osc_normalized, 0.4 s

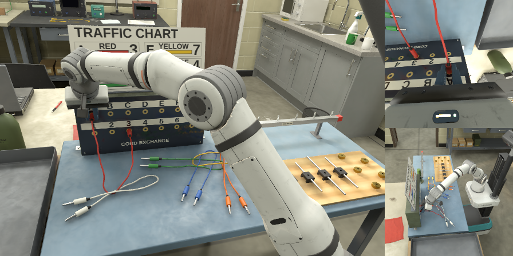R 694 372 1029, 46 -4 -88, 8 100 -1, 13. Base. Camera -108 362 1464, 79 -33 -52, -34 -94 8

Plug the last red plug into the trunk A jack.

[-0.011, -0.003, -0.003, 0.000, 0.007, 0.004, 0.51, 0.000, 0.000, 0.000]
